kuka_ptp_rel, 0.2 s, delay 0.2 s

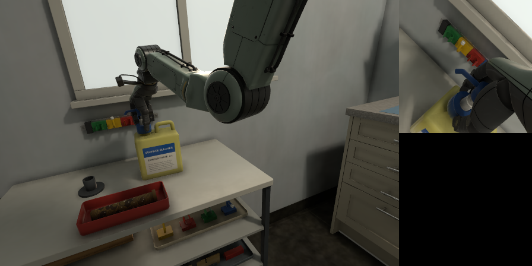R joints 3 18 94 -4 -74 6, 694 -22 210, 0 0 -100, 99 -15 0, 45, tips 19 25 148, 31 88 150, 7 89 149, -13 48 75. Torso joints 814. Camera 2 300 414, 71 -62 -33, -68 -73 -8

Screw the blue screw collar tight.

PTP_REL {A1 -2.41, A2 1.33, A3 -2.01, A4 -7.07, A5 -3.48, A6 12.20}
GRIP(29.8)
SET_ring({ring_x 0.0, ring_y 0.7, ring_z -1.5})
